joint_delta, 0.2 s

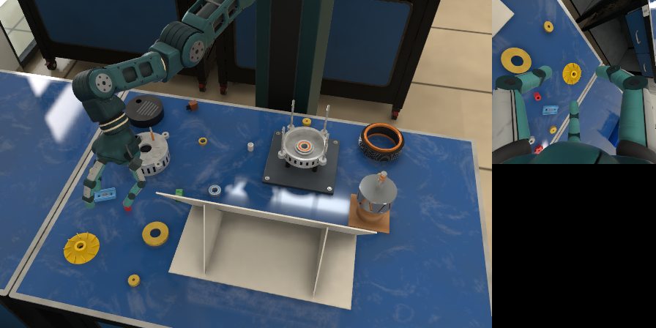R joints 3 71 39 33 -100 48, 776 29 166, 60 2 -80, 48 -81 34, 79, tips 0 -48 152, 41 24 153, -42 24 153. Torso joints 564. Base. Camera 1080 605 981, -52 -35 -78, -55 84 -1

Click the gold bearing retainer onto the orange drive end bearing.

R499500490563548664501i500501500m500500500 B500500500
